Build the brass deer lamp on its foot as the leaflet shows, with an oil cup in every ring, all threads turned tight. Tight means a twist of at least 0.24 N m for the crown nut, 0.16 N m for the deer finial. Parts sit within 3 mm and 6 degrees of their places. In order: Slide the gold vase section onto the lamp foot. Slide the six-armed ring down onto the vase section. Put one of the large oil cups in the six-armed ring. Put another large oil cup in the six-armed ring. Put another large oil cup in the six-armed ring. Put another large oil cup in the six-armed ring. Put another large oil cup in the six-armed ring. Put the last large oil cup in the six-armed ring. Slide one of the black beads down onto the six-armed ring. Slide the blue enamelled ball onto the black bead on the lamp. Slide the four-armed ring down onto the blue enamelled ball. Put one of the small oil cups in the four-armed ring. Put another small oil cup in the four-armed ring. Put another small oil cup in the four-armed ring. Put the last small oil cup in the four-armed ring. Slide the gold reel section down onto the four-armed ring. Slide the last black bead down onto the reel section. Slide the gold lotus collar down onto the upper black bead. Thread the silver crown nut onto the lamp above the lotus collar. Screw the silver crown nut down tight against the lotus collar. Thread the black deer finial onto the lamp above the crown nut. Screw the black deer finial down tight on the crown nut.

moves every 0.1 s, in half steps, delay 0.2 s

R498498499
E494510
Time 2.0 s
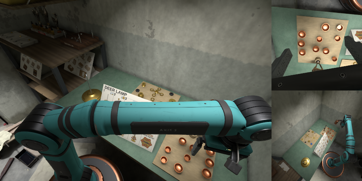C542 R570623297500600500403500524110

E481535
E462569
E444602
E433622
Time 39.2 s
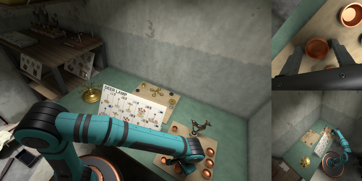C542 R562698311500600500456500590061

hold
hold
hold
hold
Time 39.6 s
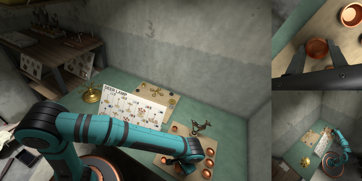C542 R562698311500600500456500590045

R496490498
R494482499
R485466504
R472450511
R448432524
R427420536
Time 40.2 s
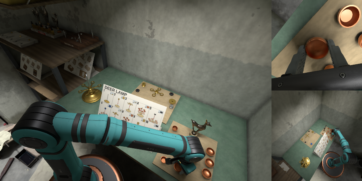C542 R561695311500600500456500590045

R408418546
R402422550500498500500
R398428555
R398432557
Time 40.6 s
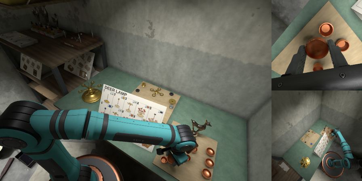C542 R548682318500600500456500590045

R396436560
R395440562
R394442564
R394442565
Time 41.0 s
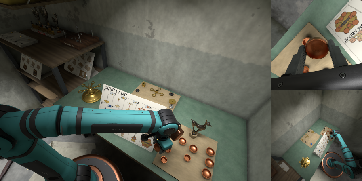C542 R531671328500600499455501589045

R394444568
R395448571502498501500
R395452571
R396454573
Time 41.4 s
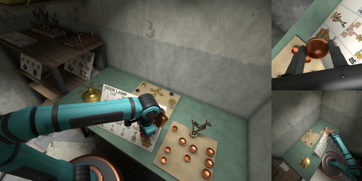C542 R510660341501600499455501589045

R395454574
R397456575
R396460577
R397462578
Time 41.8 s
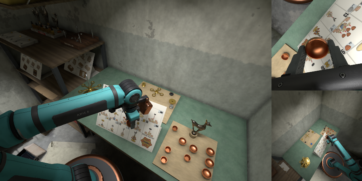C542 R494653353501600499454501589045

R398464581
R399466583
R398470585501498503500
R400474586
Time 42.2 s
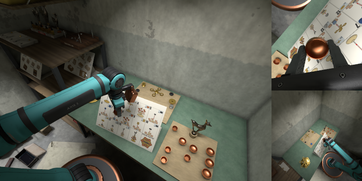C542 R474646368501600499455501589045

R399476587
R400480588
R399484589
R402490593
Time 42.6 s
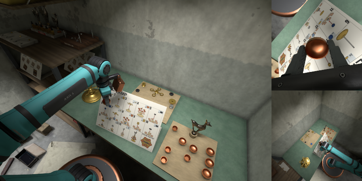C542 R457642383501600499454501589045

R401496595
R403500596502498501500
R404508597
R407518596
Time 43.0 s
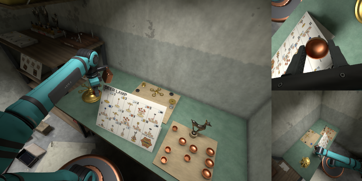C542 R440641399501600499453501589045

R408530596
R412542593
R419556588
R428572584
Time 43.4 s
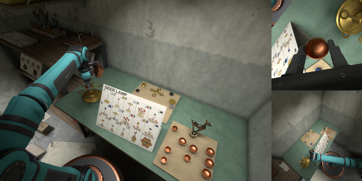C542 R426645414501600499453501588045

R439590572
R452602560
R468604539
R480596525
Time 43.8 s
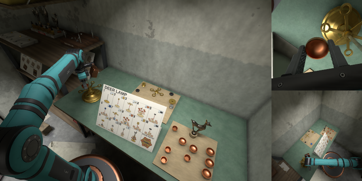C542 R413660429501600499453501588045

R492576511
R497552505502498501500
R499528502
hold
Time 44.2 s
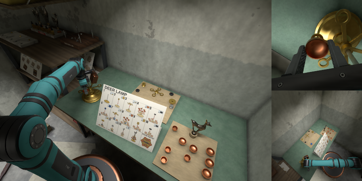C542 R410674433501600499453501588045

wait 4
R502498496
hold
hold
hold
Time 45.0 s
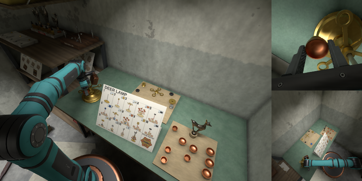C542 R410677433500600500452500588045

R503502499
R503506499
R504514497
R504516497
R501514498
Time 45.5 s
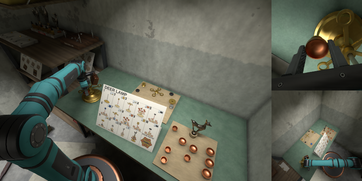C542 R411677433500600500452500588045

R501508498
hold
hold
hold
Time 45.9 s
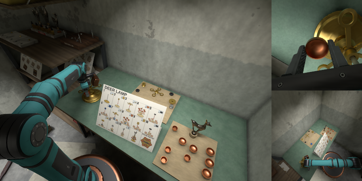C542 R411680433500600500452500588045

R501498498500500500511
hold
hold
hold
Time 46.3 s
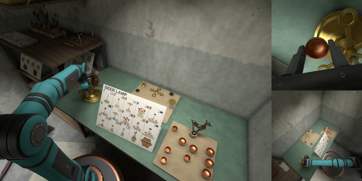C542 R411680433500600500452500588056

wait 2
R499490497
R501480498
R503458495
R508436490
R517410477
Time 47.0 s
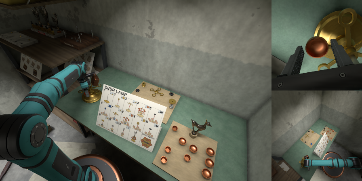C542 R411679433500600500452500588056

R531392464
R546388450
R559394439
R568404430
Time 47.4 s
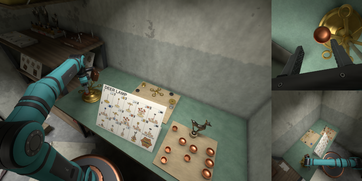C542 R416661428500600500452500588056

R575414425
R583424422
R589432421498498499503
R594440419
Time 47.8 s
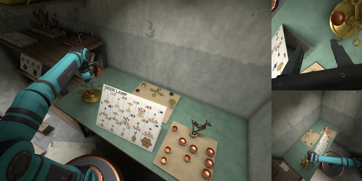C542 R428645415500600500452500588056

R597446419
R600454418
R605460419
R608466421
